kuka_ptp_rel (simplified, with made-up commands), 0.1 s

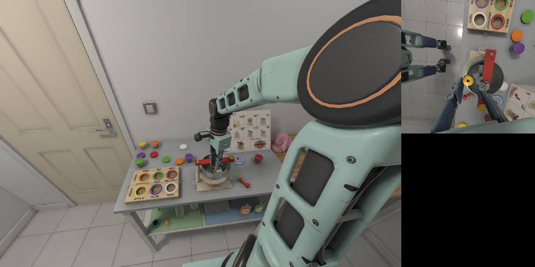R joints 48 10 53 119 -10 55 -101, 411 3 1079, 0 0 -100, 93 36 0, 28. Torso joints 405. Base. Camera 7 123 1557, 80 -10 -59, -13 -99 0

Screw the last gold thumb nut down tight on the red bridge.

PTP_REL {A1 -0.24, A2 2.68, A3 3.36, A4 -1.89, A5 -3.26, A6 1.41, A7 -3.88}
GRIP(19.1)
SET_torso({t1 1.2})
